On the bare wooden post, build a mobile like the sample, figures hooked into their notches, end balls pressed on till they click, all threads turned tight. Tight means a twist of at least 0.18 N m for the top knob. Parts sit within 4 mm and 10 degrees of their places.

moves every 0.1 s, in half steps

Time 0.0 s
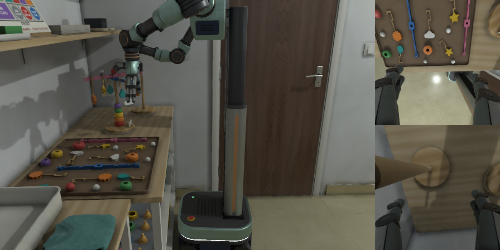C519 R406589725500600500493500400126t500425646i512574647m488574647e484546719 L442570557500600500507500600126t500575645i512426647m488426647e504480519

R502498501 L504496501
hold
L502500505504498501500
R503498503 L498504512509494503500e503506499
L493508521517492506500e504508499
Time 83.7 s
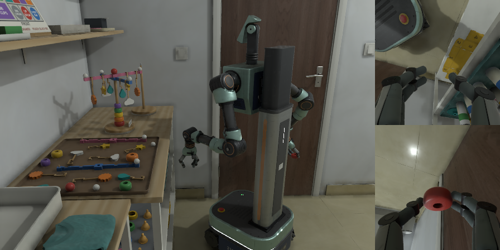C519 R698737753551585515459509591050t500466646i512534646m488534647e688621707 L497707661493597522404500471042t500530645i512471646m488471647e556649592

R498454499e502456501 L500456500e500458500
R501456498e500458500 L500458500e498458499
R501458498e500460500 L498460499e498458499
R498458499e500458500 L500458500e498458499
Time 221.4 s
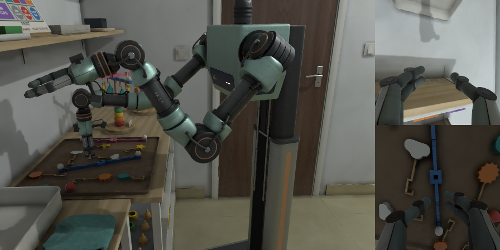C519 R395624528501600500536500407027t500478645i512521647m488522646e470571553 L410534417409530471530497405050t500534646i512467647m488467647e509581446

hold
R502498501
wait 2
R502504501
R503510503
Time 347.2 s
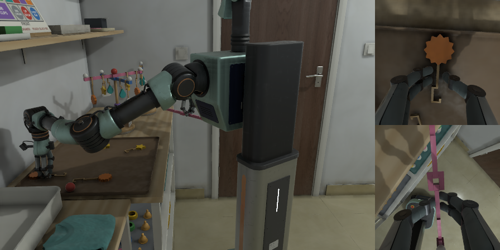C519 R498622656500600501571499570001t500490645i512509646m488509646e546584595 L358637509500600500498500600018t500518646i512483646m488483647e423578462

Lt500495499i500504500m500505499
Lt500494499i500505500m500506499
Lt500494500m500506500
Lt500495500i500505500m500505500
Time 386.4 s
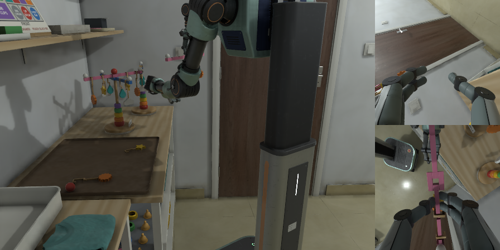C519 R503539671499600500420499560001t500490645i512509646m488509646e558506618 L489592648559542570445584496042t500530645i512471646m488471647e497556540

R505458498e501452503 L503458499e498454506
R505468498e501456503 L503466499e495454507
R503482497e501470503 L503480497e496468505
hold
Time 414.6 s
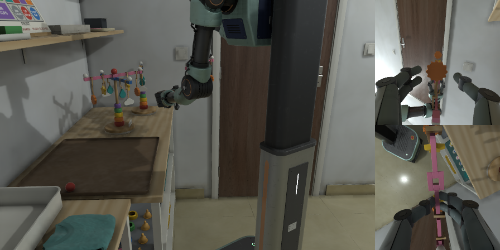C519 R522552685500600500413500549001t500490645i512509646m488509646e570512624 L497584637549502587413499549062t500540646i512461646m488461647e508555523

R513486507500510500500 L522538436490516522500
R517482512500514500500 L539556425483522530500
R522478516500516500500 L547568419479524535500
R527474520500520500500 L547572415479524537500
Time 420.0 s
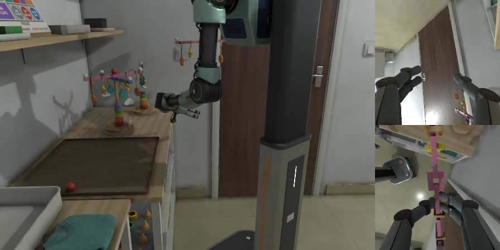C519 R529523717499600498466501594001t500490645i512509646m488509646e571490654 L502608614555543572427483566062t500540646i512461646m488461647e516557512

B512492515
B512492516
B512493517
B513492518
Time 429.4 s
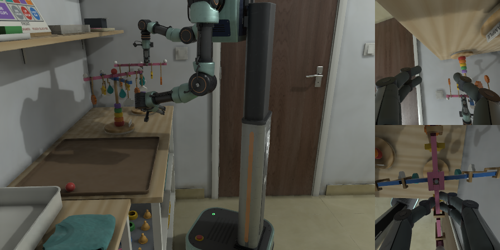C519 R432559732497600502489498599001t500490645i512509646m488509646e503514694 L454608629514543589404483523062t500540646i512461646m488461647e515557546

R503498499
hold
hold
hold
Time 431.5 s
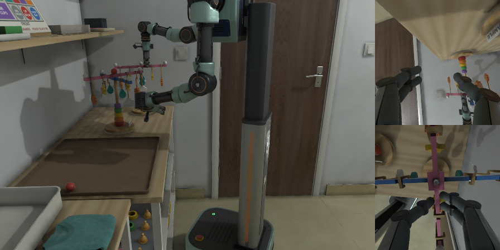C519 R432561732498600502484498599011t500484645i512513646m488513646e503514694 L454608629514543589404483523062t500540646i512461646m488461647e515557546

hold
hold
Rm500502500
hold
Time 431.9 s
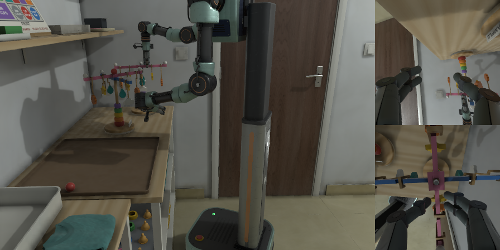C519 R432561732498600502484498599023t500479645i512520646m488520646e503514694 L454608629514543589404483523062t500540646i512461646m488461647e515557546

hold
R503490499
R503478499
R503462499500502500500
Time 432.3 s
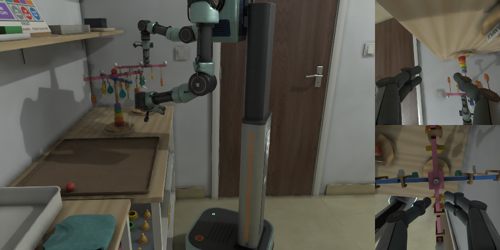C519 R432558732498600502484498599023t500479645i512520646m488520646e503513694 L454608629514543589404483523062t500540646i512461646m488461647e515557546

R503454499
R503460497
R505472498
hold
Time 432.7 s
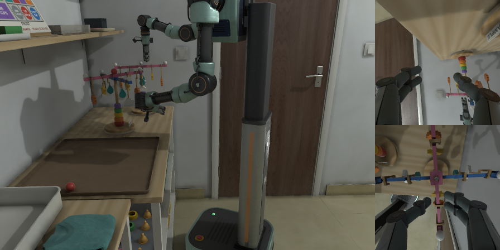C519 R432551732498600502485498599023t500479645i512520646m488520646e502511694 L454608629514543589404483523062t500540646i512461646m488461647e515557546

R503494499
hold
hold
hold
B496506495
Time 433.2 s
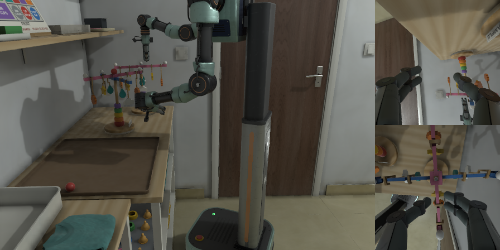C519 R432551732498600501485498599023t500479645i512520646m488520646e502511695 L454608629514543589404483523062t500540646i512461646m488461647e515557546

B490516485
B482527474
B476537465
B471546457
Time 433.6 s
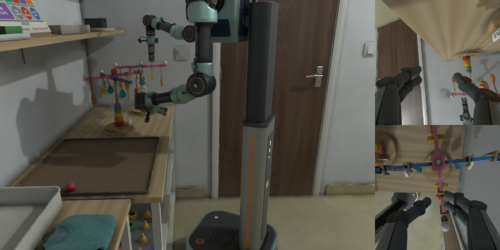C519 R443552730498600501492499600023t500479645i512520646m488520646e511512686 L458608625520544588406483530062t500540646i512461646m488461647e514557536

B468552452
B466554450
B466554449
B469550452
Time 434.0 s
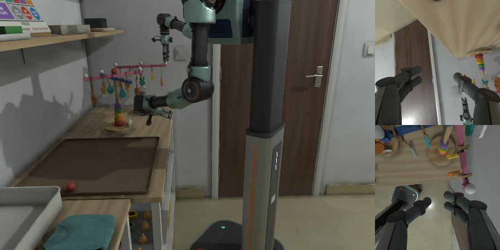C519 R466551716498600502506498600023t500479645i512520646m488520646e527511665 L466608610532543584411483543062t500540646i512461646m488461647e508557517

B472547456
B477538465
B482529473
B488517482
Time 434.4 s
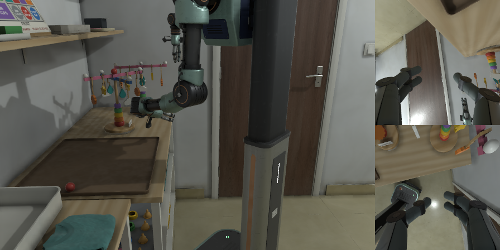C519 R482551705499600502517498598023t500479645i512520646m488520646e536511648 L469608600542543580417483553062t500540646i512461646m488461647e501557503

hold
hold
hold
hold
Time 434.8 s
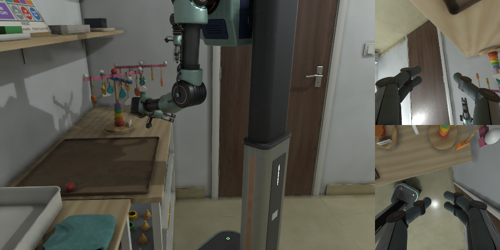C519 R484552706499600502519498598023t500479645i512520646m488520646e538511647 L470608601543543579417483554062t500540646i512461646m488461647e500557502

hold
hold
hold
hold
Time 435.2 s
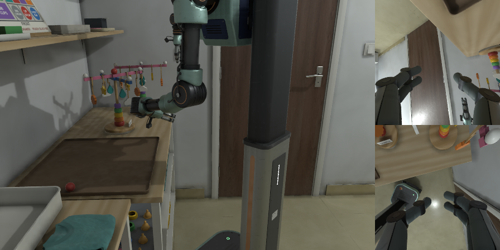C519 R484551705499600502519498598023t500479645i512520646m488520646e538511647 L470608600543543580417483554062t500540646i512461646m488461647e501557502

hold
L500500500t500499500i500501500m500501500
L492502487499506508500t500495500i500505500m500505500
L480506467500514517500
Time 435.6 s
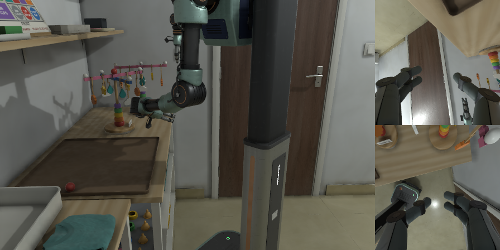C519 R484552706499600502519498598023t500479645i512520646m488520646e538511647 L469608599543545579419481555059t500539646i512462646m488463647e500557501

L461510442502524530500t500495500i500505500m500505500
L442516416502534543500t500495500i500505500m500505500
L430518403500542549500t500495500i500505500m500505500
L427518400498544548500t500496499i500503499m500503499
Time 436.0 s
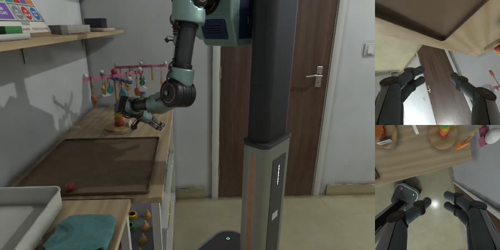C519 R484551705499600502519498598023t500479645i512520646m488520646e538511647 L458612583546557568442461571047t500533646i512468647m488469647e489555493

L428516398499542546500t500498500i500502500m500502500
L429516395499544546500
L432514398497542544500
L430512397498542542500
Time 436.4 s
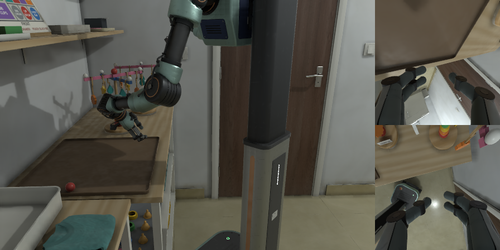C519 R484551705499600502519498598023t500479645i512520646m488520646e538511647 L443616561543573553483449584043t500531646i512470646m488470647e478550483

L431510395497544539500
L430510393495546539500
L431508395496546537500
L431508395496546537500
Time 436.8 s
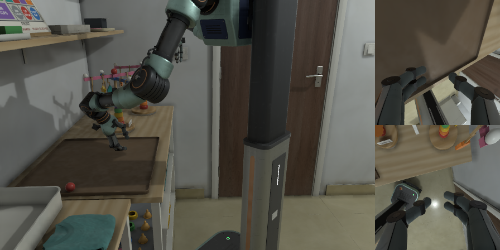C519 R484551705499600502519498598023t500479645i512520646m488520646e538511647 L427619538536585538525452584043t500531646i512470646m488470647e469543474

L433508396494546536500
L433508394492546535500
L433506394491546533500
L433506394489548530500
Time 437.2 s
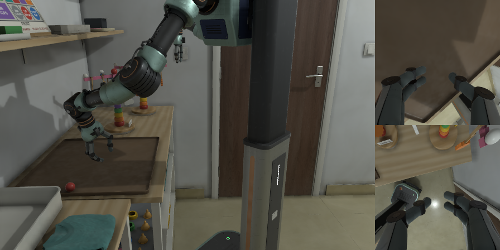C519 R484551705499600502519498598023t500479645i512520646m488520646e538511647 L412621515524594523562467571043t500531646i512470646m488470647e464536467

L433506394489550530500
L435506397488550530500
L440506399486548527500
L446506407485546524500
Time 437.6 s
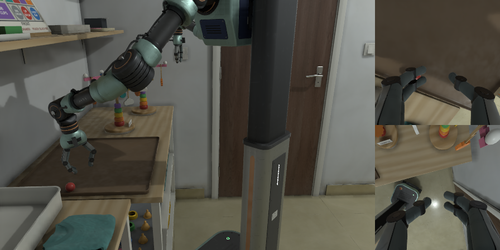C519 R484551705499600502519498598023t500479645i512520646m488520646e538511647 L397623492509599508589488545043t500531646i512470646m488470647e460530463

L461502429487536519500
L475500455490524511500
L491498478494512506500
hold
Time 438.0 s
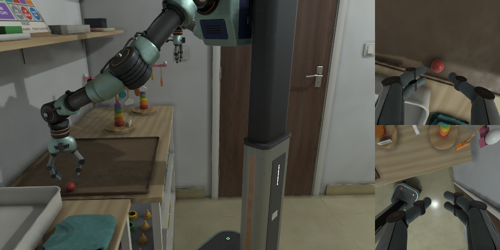C519 R484551705499600502519498598023t500479645i512520646m488520646e538511647 L390624481500600500596500527043t500531646i512470646m488470647e459529463

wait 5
L504496501
hold
hold
hold
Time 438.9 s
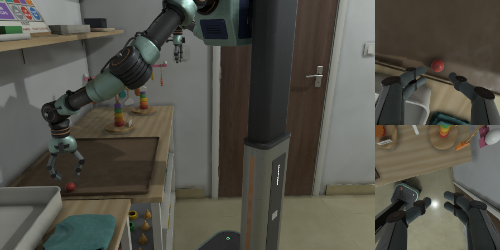C519 R484551705499600502519498598023t500479645i512520646m488520646e538511647 L390624481500600500596500527043t500531646i512470646m488470647e459529462

L504502501
L503510503
L502518505502500501500
L502526505
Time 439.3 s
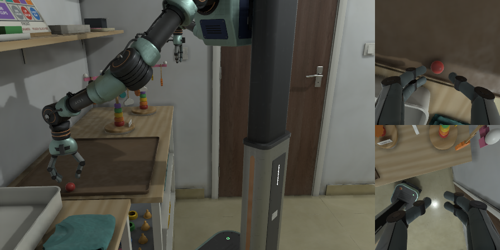C519 R484551705499600502519498598023t500479645i512520646m488520646e538511647 L390626482500600500596500527043t500531646i512470646m488470647e459530464

L503528503
L502528501
L502526501
L502522501
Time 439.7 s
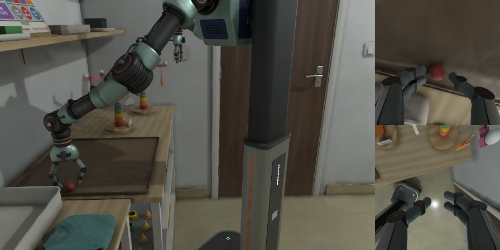C519 R484551705499600502519498598023t500479645i512520646m488520646e538511647 L390633482500600501596500527043t500531646i512470646m488470647e458534470

L504516501
L504508499
L504502499
hold
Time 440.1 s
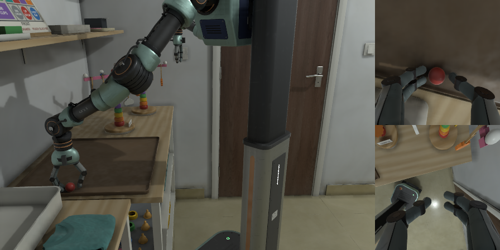C519 R484551705499600502519498598023t500479645i512520646m488520646e538511647 L391636482500600500596500527043t500531646i512470646m488470647e458535473

hold
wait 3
L500496500
hold
hold
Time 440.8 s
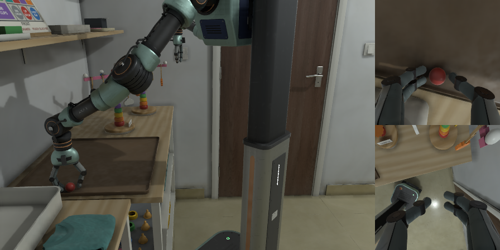C519 R484551705499600502519498598023t500479645i512520646m488520646e538511647 L390635482500600500596500527043t500531646i512470646m488470647e458535473

hold
Lt500491500i500508500m500509500
Lt500488500i500512500m500512500
Lt500492500i500508500m500508500
Lt500496499i500503499m500504499
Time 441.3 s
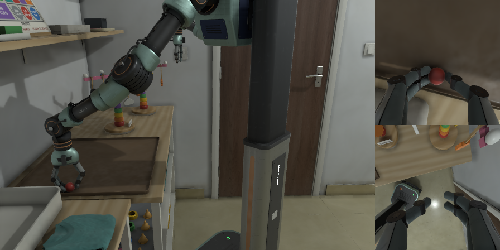C519 R484551705499600502519498598023t500479645i512520646m488520646e538511647 L390635482500600500596500527027t500522646i512479647m488478647e458535473

Lt500492496i500504498m500506497
Lt500487495i500508497m500510496
R506506496 L503494499
R511518493 L503488499500498500500i500508498m500511497
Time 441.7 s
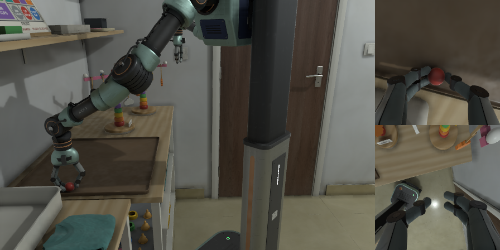C519 R484552705499600502519498598023t500479645i512520646m488520646e538512646 L390635482500600500596500527024t500520645i512480646m488478646e458535473

R519542488499500497500 L503476499
R531570479499500496500 L503458499
R538590469499500496500 L501442504499502502500
R545600463499498496500 L498428518501508504500
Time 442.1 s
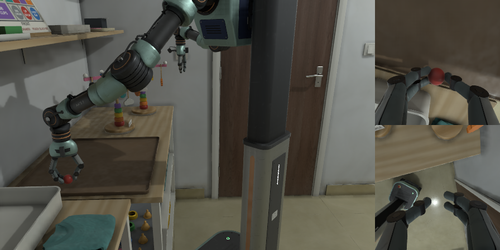C519 R489566700501600502519498598023t500479645i512520646m488520646e542522642 L390628482499600500596501527024t500521645i512480646m488479646e459531466

R551598458499498496500 L496426543502516507500
R556596454498500495500 L491428573504528514500
R557594452498500495500 L492432595504536518500
R560590449498498495500 L495432606507538522500
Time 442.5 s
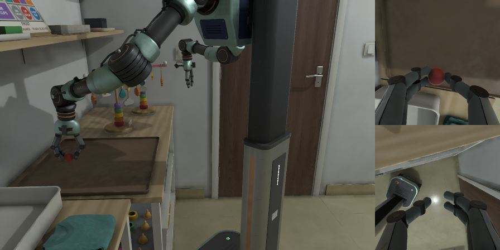C519 R502589690506600500518499598023t500479645i512520646m488520646e552537633 L387611499488599504599511505024t500521645i512480646m488479646e459526459

R562584443498498495500 L498434609508538524500
R569580437499498496500 L503432611512538527500
R569572437499498496500 L508432609513534528500
R566564438498498495500 L512430606515530529500
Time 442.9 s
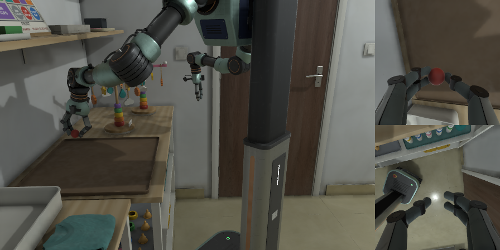C519 R516606677509600500516499599023t500479645i512520646m488520646e565549621 L387597523471594517593532482024t500521645i512480646m488479646e460526459

R556550448 L514430606517528529500
R541534461499498497500 L514428606519526530500
R522516480 L514426605522522529500
R509506493 L517424601526520528500
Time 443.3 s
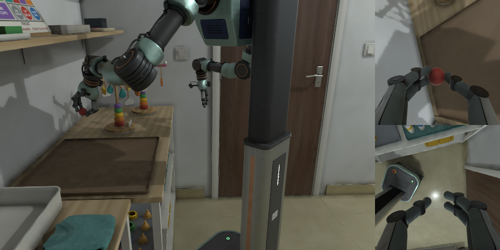C519 R523612670511599499515499599023t500479645i512520646m488520646e573553614 L389581546457582536579554472024t500521645i512480646m488479646e462530461

L518422600528516529500
L521418596531514528500
L522416595535510527500
L521414590538506526500
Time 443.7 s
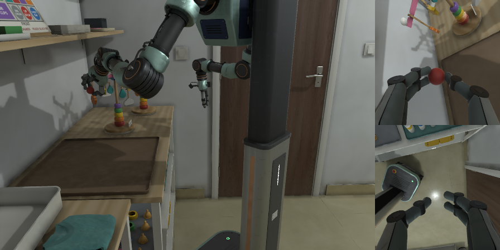C519 R523613670511599499515499599023t500479645i512520646m488520646e573553614 L393563568446561558564575481024t500521645i512480646m488479646e467537467

L521412586540504525500
L521410586543502522500
L524410583547498517500
L525412579549496513500
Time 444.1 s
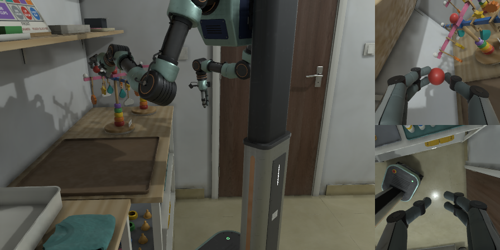C519 R523613670511599499515499599023t500479645i512520646m488520646e573553614 L397544587439531573552585507024t500521645i512480646m488479646e475548480

L522426563542496508500
L516446544530496506500
L509470522518498502500
hold
